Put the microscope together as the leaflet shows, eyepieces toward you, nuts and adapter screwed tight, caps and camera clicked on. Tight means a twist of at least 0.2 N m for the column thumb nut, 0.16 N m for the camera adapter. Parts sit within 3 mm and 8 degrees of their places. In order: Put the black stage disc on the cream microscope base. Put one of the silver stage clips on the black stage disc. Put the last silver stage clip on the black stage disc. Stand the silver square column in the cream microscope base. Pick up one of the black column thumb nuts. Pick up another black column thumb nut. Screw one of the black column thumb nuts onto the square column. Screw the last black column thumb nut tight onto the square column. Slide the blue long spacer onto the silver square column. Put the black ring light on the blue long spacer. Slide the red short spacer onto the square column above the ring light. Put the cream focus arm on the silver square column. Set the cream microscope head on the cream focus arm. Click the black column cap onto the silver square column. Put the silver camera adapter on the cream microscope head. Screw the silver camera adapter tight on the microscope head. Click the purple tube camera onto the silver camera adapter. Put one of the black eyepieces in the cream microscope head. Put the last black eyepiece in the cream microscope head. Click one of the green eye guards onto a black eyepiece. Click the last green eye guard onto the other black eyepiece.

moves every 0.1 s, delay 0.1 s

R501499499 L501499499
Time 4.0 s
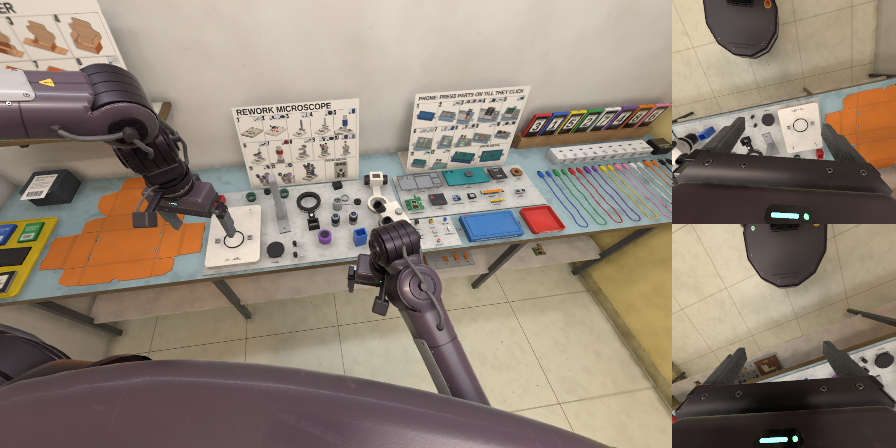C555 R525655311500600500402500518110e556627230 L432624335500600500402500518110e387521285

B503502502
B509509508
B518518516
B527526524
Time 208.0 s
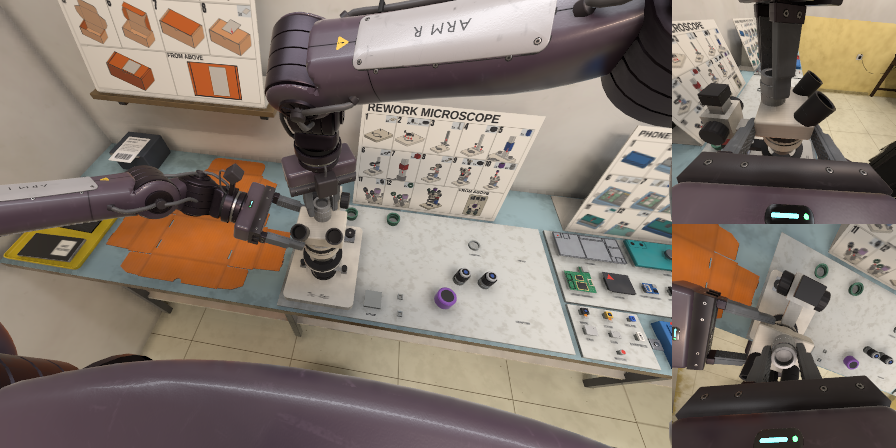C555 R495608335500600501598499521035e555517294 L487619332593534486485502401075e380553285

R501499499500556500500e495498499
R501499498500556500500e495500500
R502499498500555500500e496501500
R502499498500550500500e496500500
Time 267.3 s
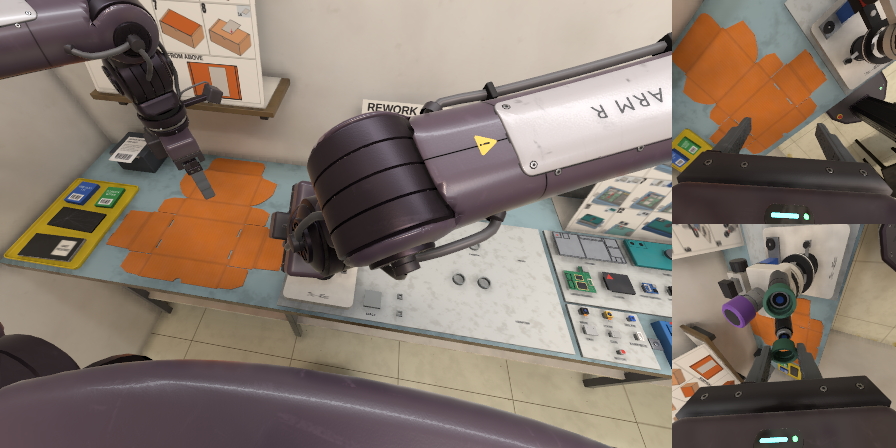C555 R483595315466578552487551415036e576522294 L432606354500600500556500417092e391526293

R502510503
R502509504500499501500
R501506503
R501505502
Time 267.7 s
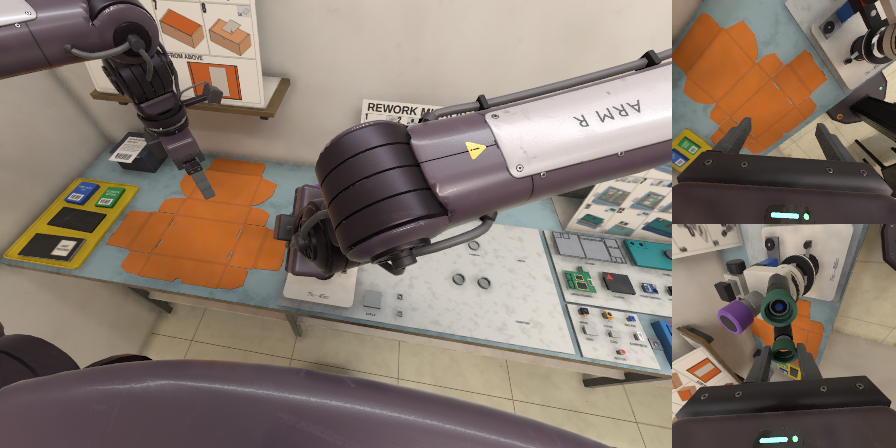C555 R483598316465578552487551415036e577525295 L432606354500600500556500417092e391526293

R501504501
R502505501
R501505502
R502503501
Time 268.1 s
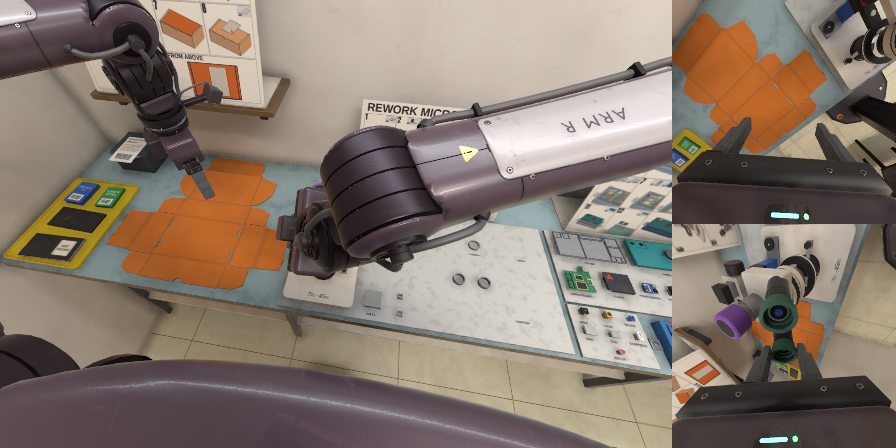C555 R483600317465578552487551415036e578526295 L432606354500600500556500417092e391526293

R502503501
hold
hold
R502501500e498497499
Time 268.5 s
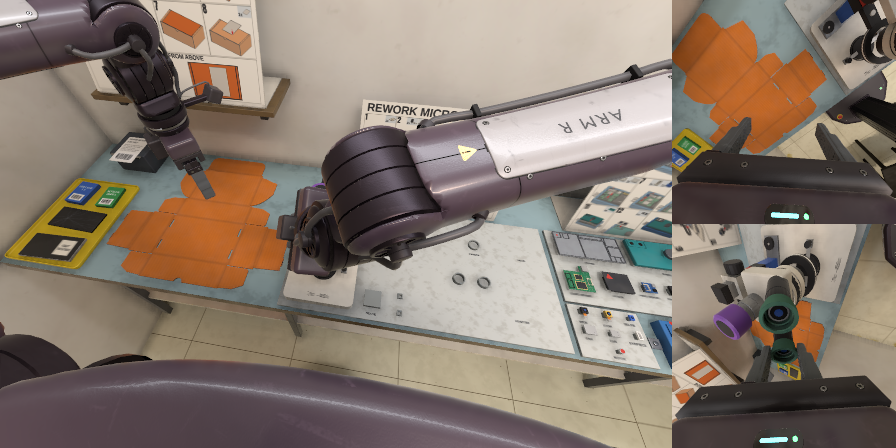C555 R483601318464578552487551415036e578527296 L432606354500600500556500417092e391526294

R502499499
hold
hold
hold
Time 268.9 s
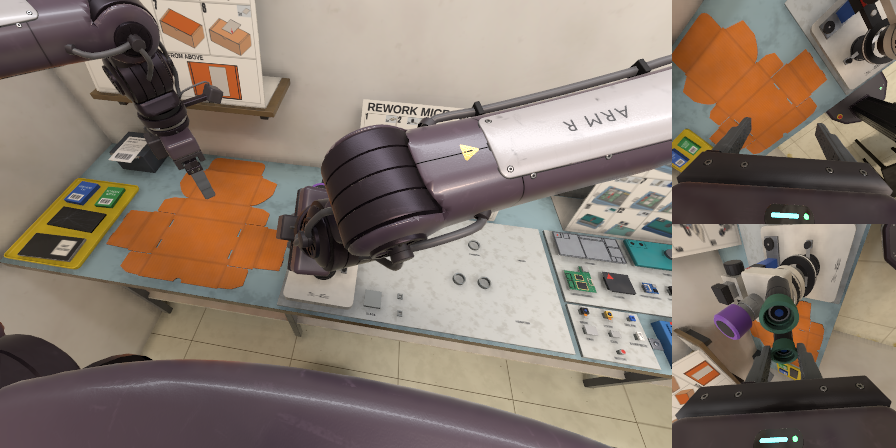C555 R483600318464578552487551415036e578526295 L432606354500600500556500417092e391526294

R501499498501501500515
R501499498501501500511
R501499498500500499500
hold
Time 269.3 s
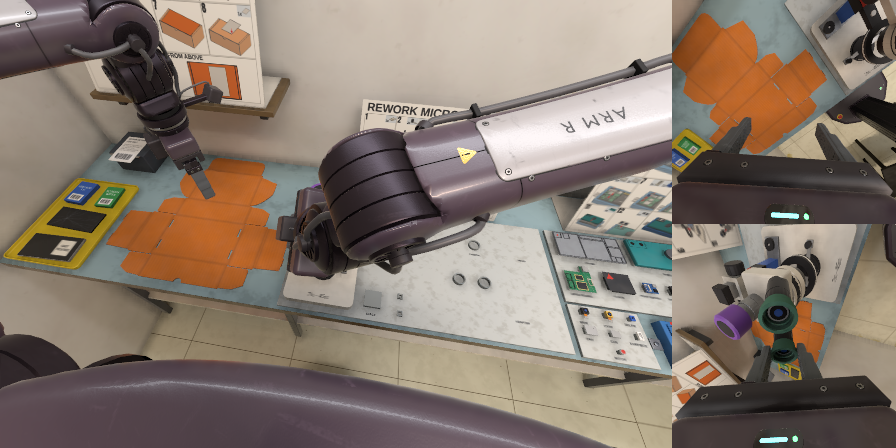C555 R483600317465577553486551415036e577526295 L432606354500600500556500417092e391526293

R502499498500500500500
R501499499
R502496497
R505490492
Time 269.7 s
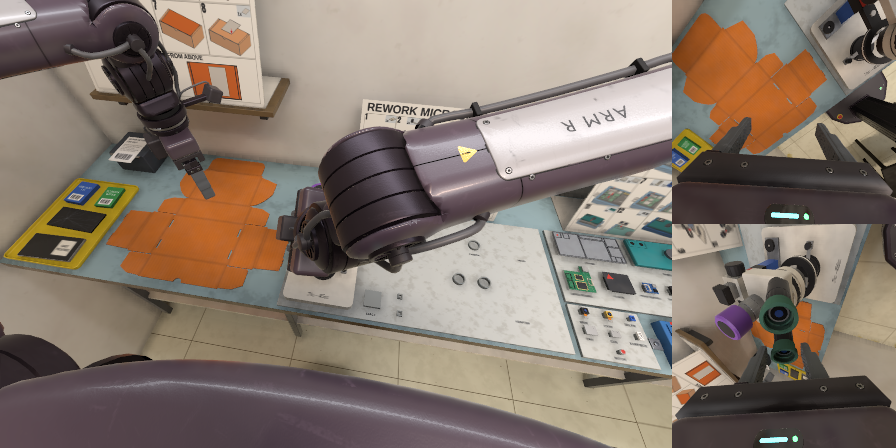C555 R483600318465578552487551415047e577525295 L432606354500600500556500417092e391526293

R513483490
R524478490
R538478495
R549482502
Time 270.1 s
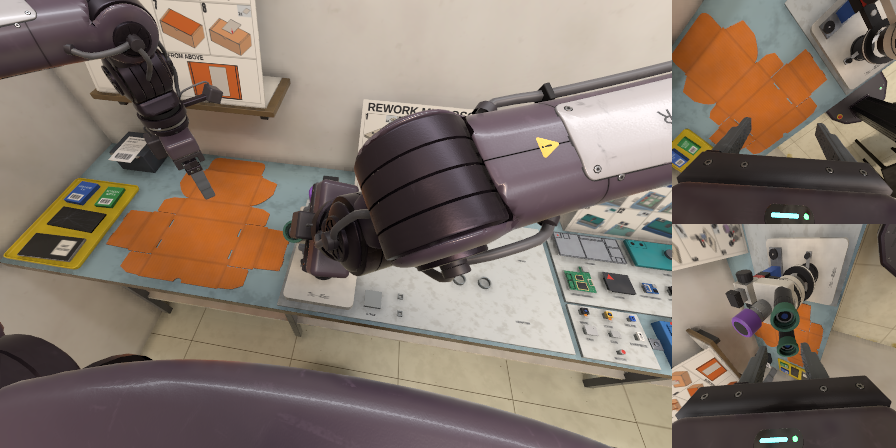C555 R489594314465578552487551415047e584522291 L432606354500600500556500417092e391526293

R556488507e563513462
R558493509e561518454
R558497509e554523449
R556501508
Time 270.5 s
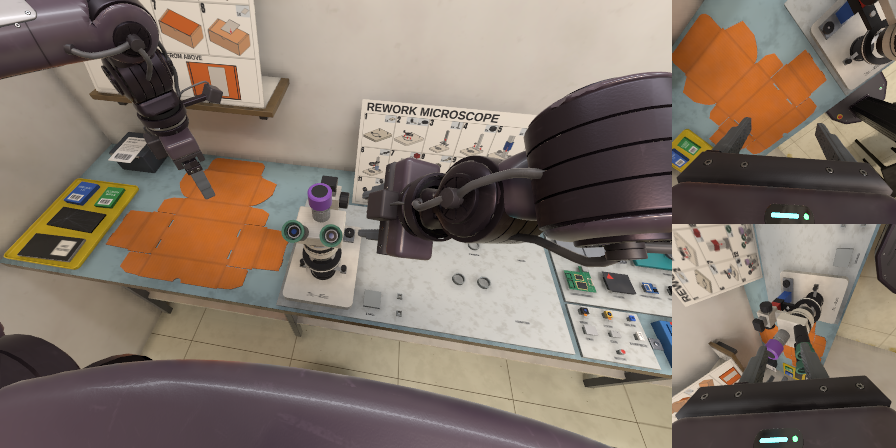C555 R515588317465578552487551415047e609527274 L432606354500600500556500417092e391526293

R552504507
R547506507
R540508506
R533508505
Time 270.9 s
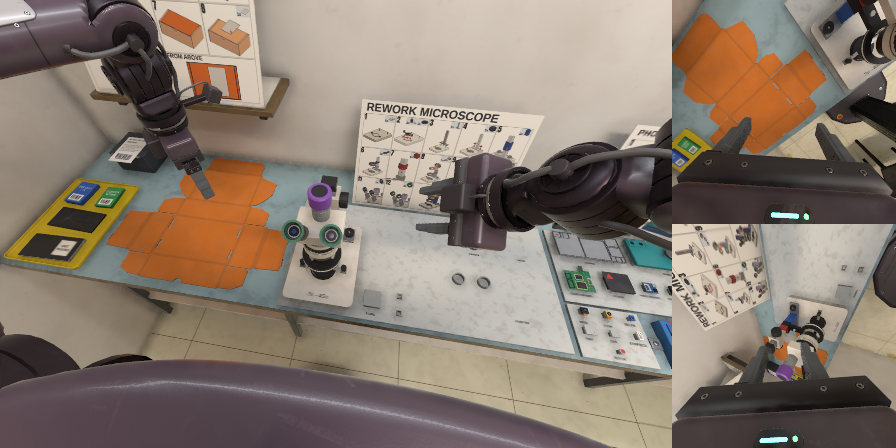C555 R538590320465578552487551415047e626539251 L432606354500600500556500417092e390526294

R525506504
R517504502
R510502500
R504501499
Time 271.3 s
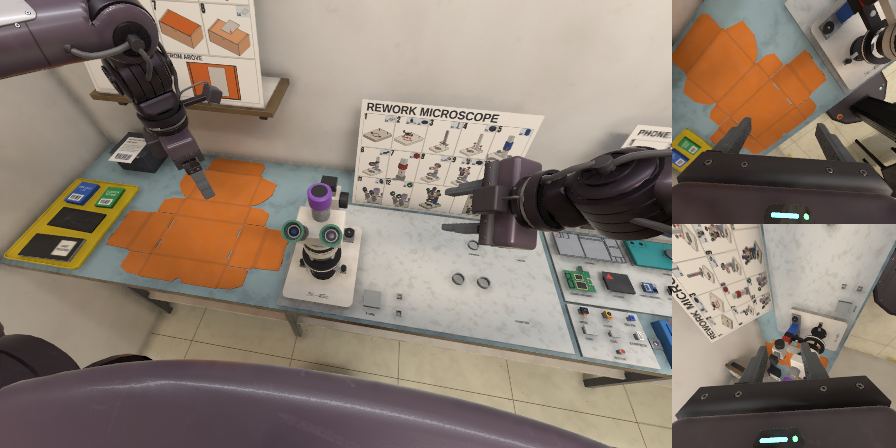C555 R547593322465578552487551415047e629544240 L432606354500600500556500417092e390526294

R501500499
hold
hold
hold
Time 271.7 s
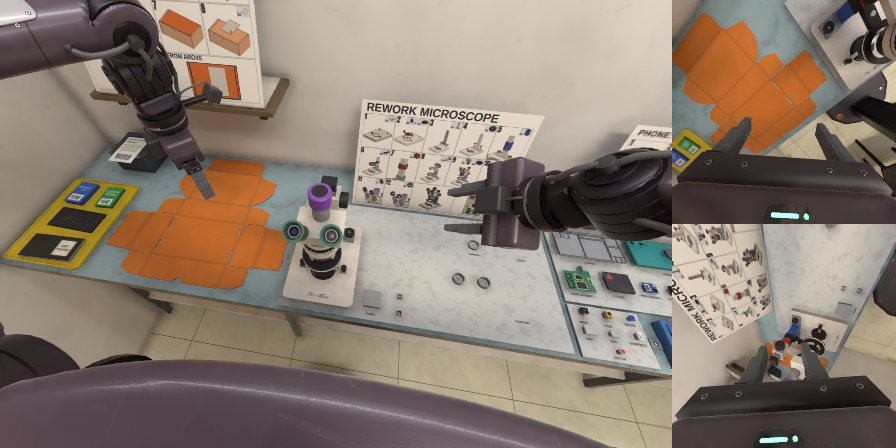C555 R548593322465578552487551415047e630545239 L432606354500600500556500417092e391526294

hold
hold
hold
hold
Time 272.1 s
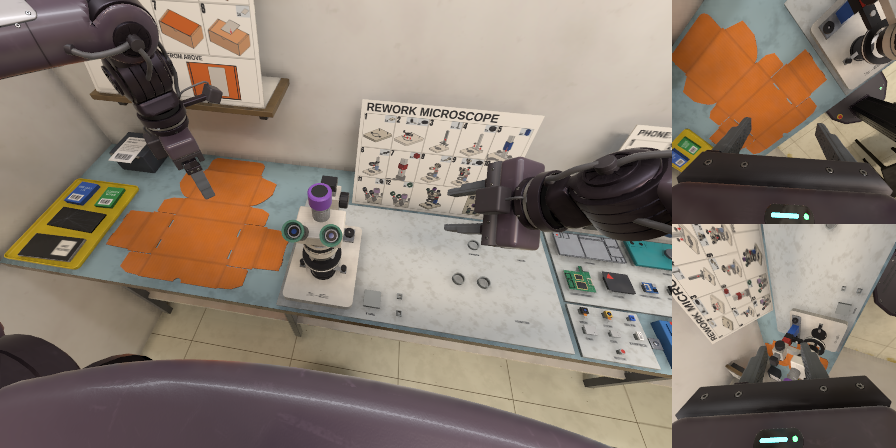C555 R548593322465578552487551415047e630545239 L432606354500600500556500417092e390526294

done
